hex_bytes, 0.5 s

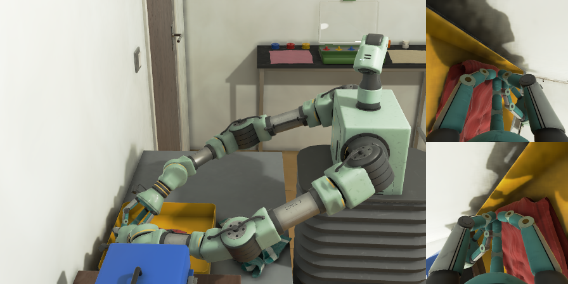R -300 1035 1462, -65 54 -54, 64 77 0, 4, tips 0 -10 146, 9 5 146, -9 5 146. L -311 1035 1398, -45 54 72, -60 -77 20, 5, tips 0 10 147, 9 -5 147, -9 -5 147. Base. Camera 1891, -1 45 89, 100 2 0

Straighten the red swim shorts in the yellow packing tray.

83C87E850800800800F7A80080080080080080080080080082D785854800800800F81800800800800800800800800800800800800
